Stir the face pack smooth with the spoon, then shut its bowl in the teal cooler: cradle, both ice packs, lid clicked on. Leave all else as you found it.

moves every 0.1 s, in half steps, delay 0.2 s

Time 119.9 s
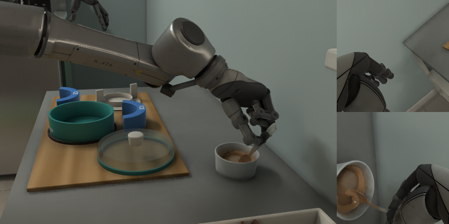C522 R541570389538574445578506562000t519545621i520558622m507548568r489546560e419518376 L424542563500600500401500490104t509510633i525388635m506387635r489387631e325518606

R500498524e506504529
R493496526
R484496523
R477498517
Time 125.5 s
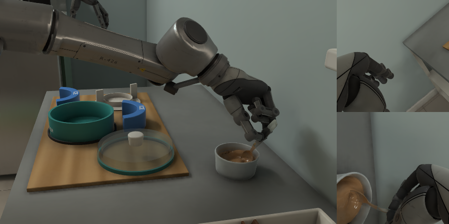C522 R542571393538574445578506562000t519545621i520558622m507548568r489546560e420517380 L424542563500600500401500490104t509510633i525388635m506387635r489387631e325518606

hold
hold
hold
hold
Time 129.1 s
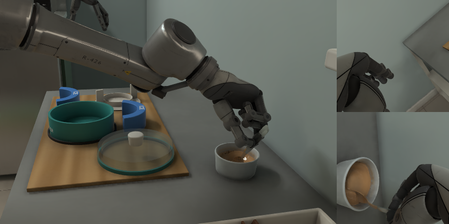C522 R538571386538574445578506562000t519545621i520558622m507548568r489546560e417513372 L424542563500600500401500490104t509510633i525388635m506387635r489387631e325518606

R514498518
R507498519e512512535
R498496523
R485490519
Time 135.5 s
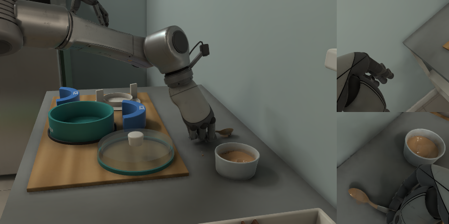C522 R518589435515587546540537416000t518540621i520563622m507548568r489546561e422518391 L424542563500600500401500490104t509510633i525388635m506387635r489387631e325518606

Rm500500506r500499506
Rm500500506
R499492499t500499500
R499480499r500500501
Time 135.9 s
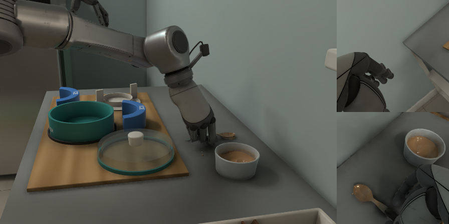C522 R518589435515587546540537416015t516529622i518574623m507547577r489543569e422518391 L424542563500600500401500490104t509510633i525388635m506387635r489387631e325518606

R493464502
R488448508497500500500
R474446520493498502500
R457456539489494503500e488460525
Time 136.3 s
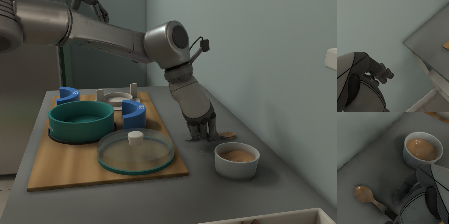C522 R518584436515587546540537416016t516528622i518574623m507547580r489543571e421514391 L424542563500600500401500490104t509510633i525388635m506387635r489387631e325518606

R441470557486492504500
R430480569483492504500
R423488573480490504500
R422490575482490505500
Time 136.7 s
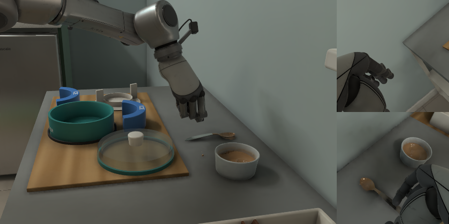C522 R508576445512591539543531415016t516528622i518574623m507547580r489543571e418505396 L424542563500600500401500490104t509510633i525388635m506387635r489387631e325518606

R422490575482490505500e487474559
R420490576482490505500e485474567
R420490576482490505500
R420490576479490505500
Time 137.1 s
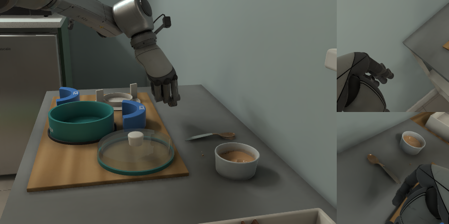C522 R492574460507596526548520415016t516528622i518574623m507547580r489543571e415498406 L424542563500600500401500490104t509510633i525388635m506387635r489387631e326518606

R422490575479490505500
R422490575482490505500
R424490572482490505500e474496579
R428492570482492505500e471500579
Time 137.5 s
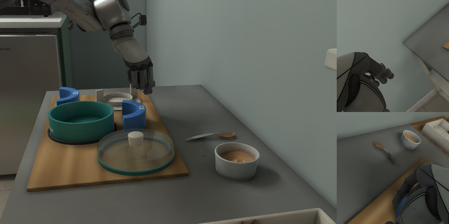C522 R475572476503599512554509416016t516528622i518574623m507547580r489543571e411495421 L424542563500600500401500490104t509510633i525388635m506387635r489387631e326518606

R439492558486494504500e476504568
R457494539492494503500e485506549
R477496520496496502500
R489498506
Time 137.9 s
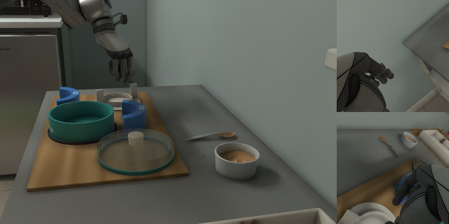C522 R461571489500600501558501419016t516528622i518574623m507547580r489543571e405494434 L423542563500600500401500490104t509510633i525388635m506387635r489387631e326518606

hold
hold
hold
hold
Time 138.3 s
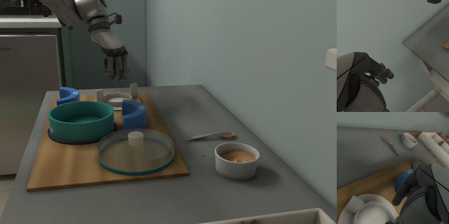C522 R459571491500600500559500420016t516528622i518574623m507547580r489543571e405494435 L424542563500600500401500490104t509510633i525388635m506387635r489387631e326518606

R500498497
R500496497
R500496497
hold
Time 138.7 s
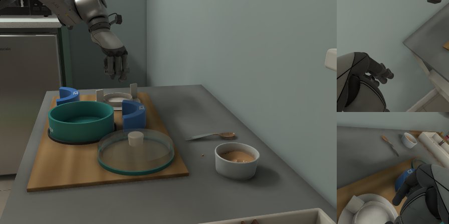C522 R459571491500600500559500420016t516528622i518574623m507547580r489543571e405494435 L424542563500600500401500490104t509510633i525388635m506387635r489387631e326518606

hold
Ri499500501
Rt499497503i499504505m499500505
Rt497487510i501517512m499505524
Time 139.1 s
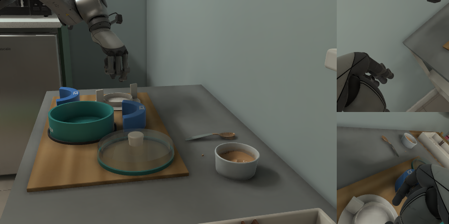C522 R459571491500600500559500420016t516528622i518574623m507547580r489543571e405494435 L424542563500600500401500490104t509510633i525388635m506387635r489387631e326518606

Rt494473512i503528512m498529547
Rt494469507i505531505m499554547
Rt496475501i506517501m498557529
Ri506509498m503538508
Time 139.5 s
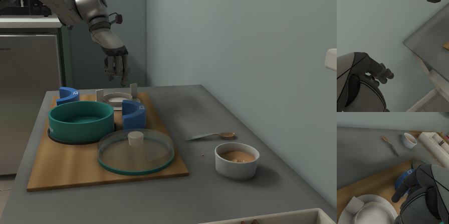C522 R459571491500600500559500420055t512509634i519598637m504561618r489543571e405494435 L424542563500600500401500490104t509510633i525388635m506387635r489387631e326518606

Rm502517500
hold
R499500499t500501500i501503499m501501500
R497506497i500503499
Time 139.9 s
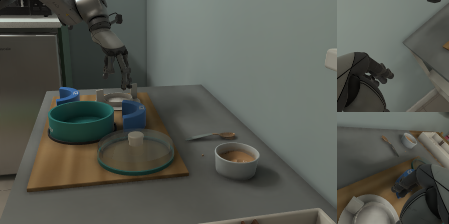C522 R459571491500600500559500420103t509491633i525608636m506611635r489543571e405494435 L424542563500600500401500490104t509510633i525388635m506387635r489387631e326518606

R498514496
R498530496
R498544496
R497550497
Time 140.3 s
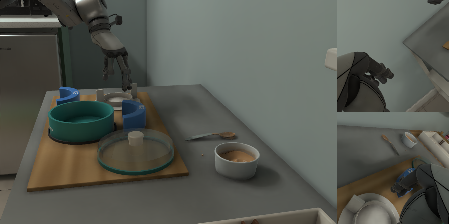C522 R459573491500600500559500420101t509492633i525608636m507611635r489543571e406496435 L424542563500600500401500490104t509510633i525388635m506387635r489387631e326518606

R497546497
R497532497
R499518499501500499500
R499508499
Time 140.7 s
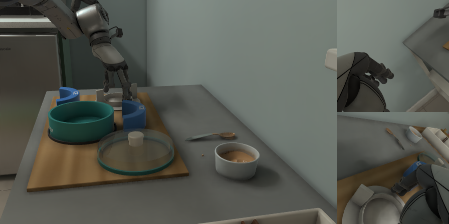C522 R459583490499600500559500420101t509492633i525608636m507611635r489543571e408501435 L424542563500600500401500490104t509510633i525388635m506387635r489387631e326518606

hold
hold
hold
Rt501505500i501501499m500496500
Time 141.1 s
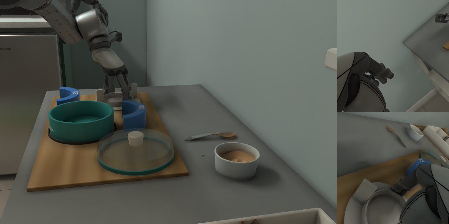C522 R459585490500600500559499420102t509492633i525608636m507612635r489543571e408501436 L423542563500600500401500490104t509510633i525388635m506387635r489387631e326518606

Rt501506500i501500499m500494500
Rt501506500
Rt501506501i500502499m500493501
Rt501506501m500493501
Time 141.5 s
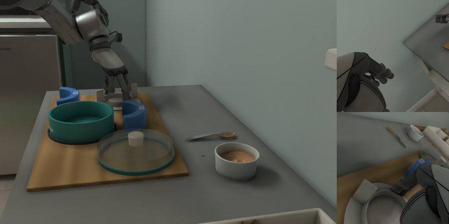C522 R459585490501600499559499419094t510497633i525606637m507609634r489543571e408501436 L424542563500600500401500490104t509510633i525388635m506387635r489387631e326518606

Rt500502501
Rt500500499i500507498m500494501
Rt500499500m500494501
R499502499
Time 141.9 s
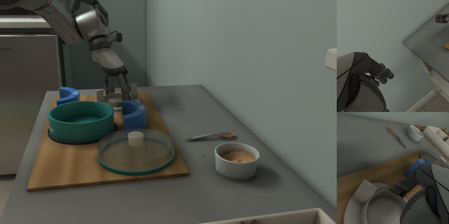C522 R459585490501600499559499420090t510499634i525605637m507605635r489543571e408501436 L423542563500600500401500490104t509510633i525388635m506387635r489387631e326518606

hold
Rm500495500
Rm500495500
Rm500495500
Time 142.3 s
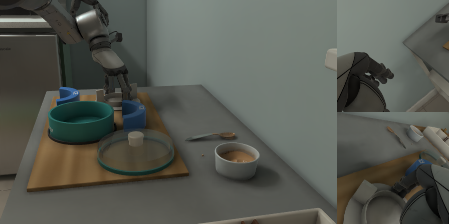C522 R460584490501600499559499420093t510498634i525610636m507603635r489543571e408501436 L423542563500600500401500490104t509510633i525388635m506387635r489387631e326518606

Rm500494500
hold
Rm500494501
Rt500503501i500501500m500498501
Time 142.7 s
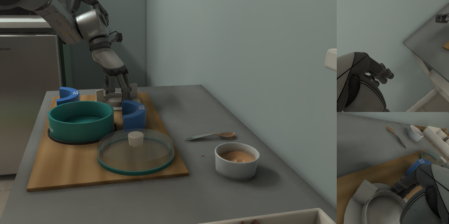C522 R460585490500600499559499420091t510498634i525610636m507600635r489543571e408501436 L424542563500600500401500490104t509510633i525388635m506387635r489387631e326518606

Rt500511501i500497501m500495501r500501498
Rt500517501i500494502m500492500r500500497
Rt500518501i500493502m500490500r500500497
R499496499t500516500m500489499r500500497
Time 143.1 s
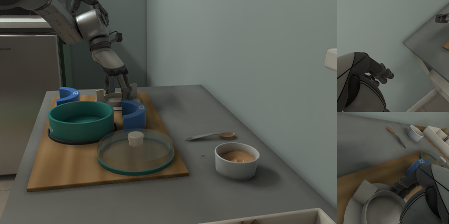C522 R459584490500600499559499420088t510500634i525609636m507600635r489544570e408501436 L423542563500600500401500490104t509510633i525388635m506387635r489387631e326518606

R500484497t500515501i500497501m500488500r500500497
R500462497t500515500m500488499r500500497e492482500
R497438497t499515500m500487499r500501497e484468499
R492430488500496500500t499515500r500501497
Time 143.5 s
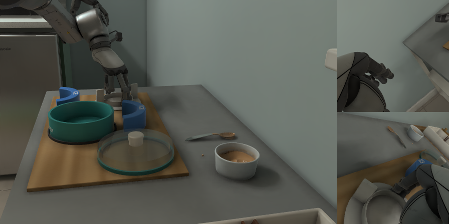C522 R460583490500600500559500420084t511502634i525604637m507601635r489544566e407499435 L424542563500600500401500490104t509510633i525388635m506387635r489387631e326518606

R488436468500492500500t499515500r500501497
R483456444500484500500t499515500r500501497
R476478419500478500500t499515500
R471492404500472500500t499515500r500501499
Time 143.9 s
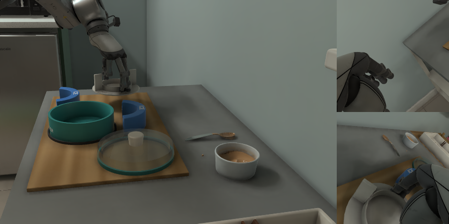C522 R458570486500600500563500422084t511502634i525604637m507600635r489545562e405489427 L423542563500600500401500490104t509510633i525388635m506387635r489387631e326518606

R468498395499470501500t499515501r500501499e497460387
R467500397499470501500t499515501e491468387
R467500397499470501500t499516500m500486499e487476383
R468502398500470503500t499516500e484486380
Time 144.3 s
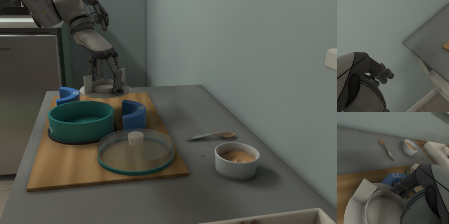C522 R452569466501600500577499437084t511502634i525604637m507600635r489546560e404480402 L424542563500600500401500490104t509510633i525388635m506387635r489387631e326518606

R470502402501472501500t499516500
R473502419500478500500t499516500
R482502443499484501500t499516500
R490500467499490501500t499516500
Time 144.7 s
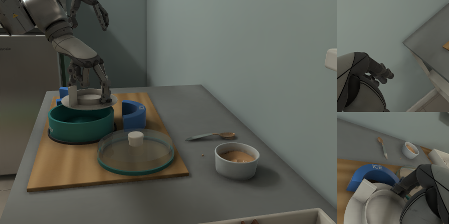C522 R446569446501600500589500455084t511502634i525604637m507600635r489546560e400478378 L424542563500600500401500490104t509510633i525388635m506387635r489387631e326518606

Rt499516500
Rt499516500
Rt499516500
Rt499516500
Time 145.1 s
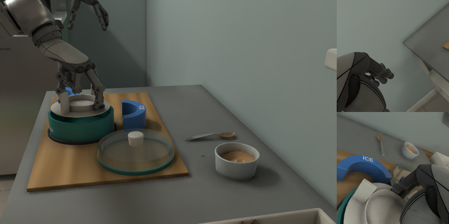C522 R445569440500600500592500460084t511502634i525604637m507600635r489546560e399478373 L424542563500600500401500490104t509510633i525388635m506387635r489387631e326518606

R497502497t498516500
R498510496503500497500t498516500
R498524496t498516500
R498538496503500497500t498516500
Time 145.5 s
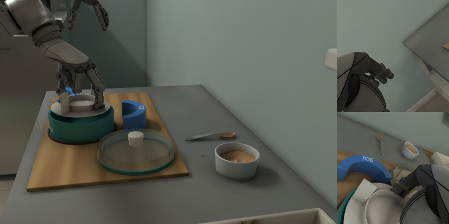C522 R444570440500600500592500460084t511502634i525604637m507600635r489546560e400479373 L424542563500600500401500490104t509510633i525388635m506387635r489387631e326518606

R497544497t498516500e520524510
R499544499t498516500e519522512
R499534499t498516500
R499520499t498516500
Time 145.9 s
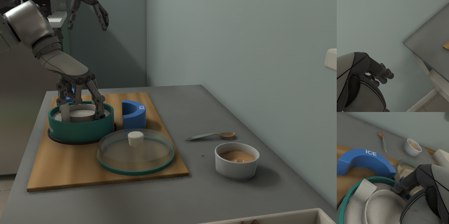C522 R445578440502600501592499460084t511502634i525604637m507600635r489546560e403483374 L424542563500600500401500490104t509510633i525388635m506387635r489387631e326518606

R497510497t498516500
Rt498516500
Rt498516500
R500500497t498516500
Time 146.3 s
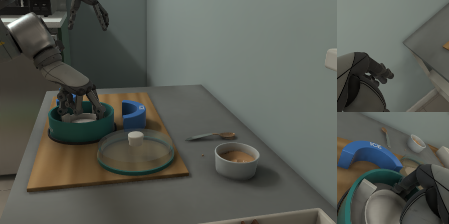C522 R445582440502600501592498460084t511502634i525604637m507600635r489546560e405485374 L424542563500600500401500490104t509510633i525388635m506387635r489387631e326518606

Rt498516500
Rt499508501i500499500m500493500
Rt500501500i500501500m500501500
R499494499i500499500m500499500
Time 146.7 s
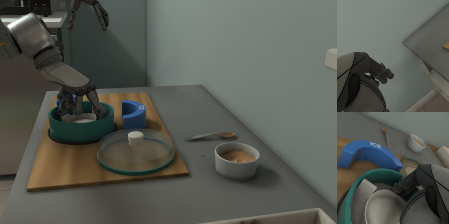C522 R445582440502600501592499460084t511502634i525604637m507600635r489546560e405485374 L424542563500600500401500490104t509510633i525388635m506387635r489387631e326518606

R499484499i500499500m500499500
R500464497i500499500
R500442497
R510434492
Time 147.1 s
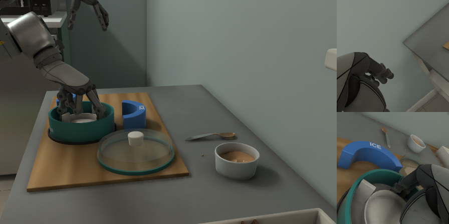C522 R445581440502600501592499460086t510500634i525603637m507601635r489546560e403484373 L424542563500600500401500490104t509510633i525388635m506387635r489387631e326518606

R528444484500498500500e478478483
R551462473500496500500t501504500m500498500e488494478
R575484462500494500500t501508501i500499500e500514473
R592502451500494500500t502512501i500498500e510528471
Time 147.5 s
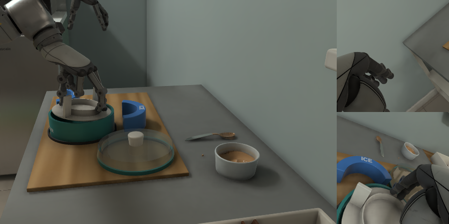C522 R448569438502600501592499461090t510495633i525603637m507600635r489546560e399479369 L423542563500600500401500490104t509510633i525388635m506387635r489387631e326518606

R599510447500492500500t502513501i500498500e514534475
R605516444499492499500t503521503i500498500e517536481
R610524441498492496500t504526503i500498500e522540488
R610528438497492494500t505530503i500498500m500501500
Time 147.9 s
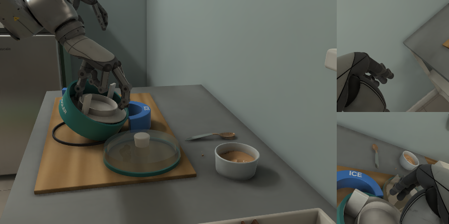C522 R465566431499600503594502466098t508486631i525601637m507599635r489546560e400484364 L423542563500600500401500490104t509510633i525388635m506387635r489387631e326518606

R610532435495492493500t505535503i500497500
R614540433494492489500t506539504
R507508495501500501500t506541505i500499500m500503500e500498503
R482520505502504504500t507545508i500501500e494492500
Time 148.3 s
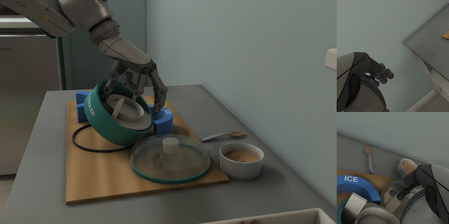C522 R484563423495600504596506472104t507475627i525598637m507600635r489546560e404489364 L422542564500600500401500490104t509510633i525388635m506387635r489387631e326518606

Rt506541504
hold
Rt506535501m500501500
R511524491t506536501
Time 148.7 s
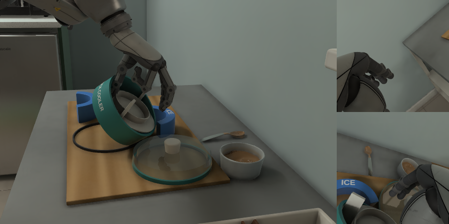C522 R483561423488599506595513472096t509488632i525598637m507603635r489546560e403487365 L423542563500600500401500490104t509510633i525388635m506387635r489387631e327518606

R511522491t506537501
R508520491 L503500497
Rt506538501
R507518493t506539501
